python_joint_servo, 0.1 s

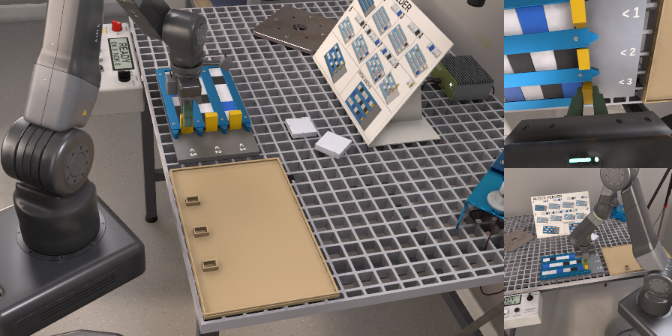R joints -27 34 106 0 40 53, 443 120 915, 0 0 -100, -44 -90 0, 15. Torso joints 482. Camera -274 -863 1771, 53 56 -63, 76 -65 6
arm.servo_j([-0.466, 0.597, 1.845, -0.001, 0.696, 0.928])
arm.gripper.move(0.015)
torso.move(0.482)

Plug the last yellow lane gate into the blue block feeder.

arm.servo_j([-0.467, 0.610, 1.846, 0.001, 0.685, 0.928])
arm.gripper.move(0.000)
